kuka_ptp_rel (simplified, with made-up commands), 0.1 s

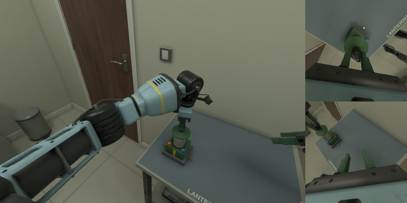R joints 77 62 -57 105 -98 61 -3, 552 -277 264, 49 44 -75, 66 -75 0, 38. L joints 90 2 -65 52 -117 100 -39, 590 42 187, 0 1 -100, -99 -11 0, 28. Torso joints 488. Base. Camera 135 28 628, 77 25 -58, 31 -95 0

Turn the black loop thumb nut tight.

L: PTP_REL {A1 0.57, A2 0.18, A3 -1.17, A4 -0.33, A5 1.45, A6 -0.43, A7 -11.66}
L: GRIP(19.3)
